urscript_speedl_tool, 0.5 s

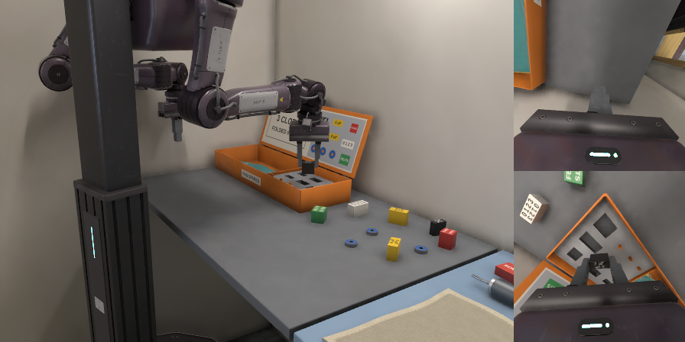R 152 358 1293, 2 99 12, -99 1 10, 37. L -258 327 1478, 0 100 0, -76 0 -65, 0. Base. Camera 1278, 0 29 96, 100 -1 0

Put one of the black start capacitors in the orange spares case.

speedl(in_tool([-0.081, 0.011, 0.014, 0.06, 0.00, 0.65]), a=5) # right
rq_move(174) # right
speedl(in_tool([0.000, 0.000, 0.000, 0.00, 0.00, 0.00]), a=5) # left
rq_move(247) # left
set_base([0.000, 0.000, 0.000])
